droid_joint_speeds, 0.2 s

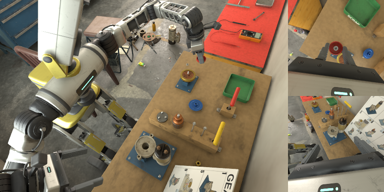R joints 12 65 38 135 -65 88 -22, 313 -243 216, 47 67 -58, 88 -40 25, 110. L joints 100 73 -82 106 -96 96 50, 451 383 121, 28 10 -95, 32 -95 0, 43. Torso joints 281. Base. Camera 559 -257 731, -34 46 -82, 88 46 -11

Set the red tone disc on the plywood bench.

[0.00, 0.00, 0.00, 0.00, 0.00, 0.00, 0.00, 0.00, -0.23, 0.04, -0.07, -0.56, -0.22, -0.29, -0.31, 0.68, 0.000, 0.000, 0.000, 0.00]
